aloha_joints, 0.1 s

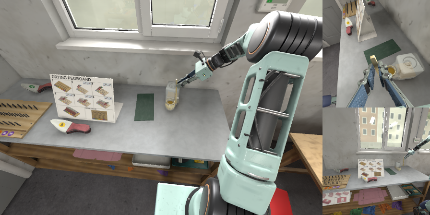R joints 15 41 7 84 44 67 62, 604 97 282, 6 70 -71, 100 -7 1, 12. Torso joints 407. Base. Head 6 49. Camera -3 144 760, 66 7 -75, 10 -99 0
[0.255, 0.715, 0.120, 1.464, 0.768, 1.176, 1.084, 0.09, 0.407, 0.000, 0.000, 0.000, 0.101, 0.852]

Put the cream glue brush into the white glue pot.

[0.324, 0.834, 0.162, 1.376, 0.845, 1.235, 1.020, 0.05, 0.407, 0.000, 0.000, 0.000, 0.098, 0.850]
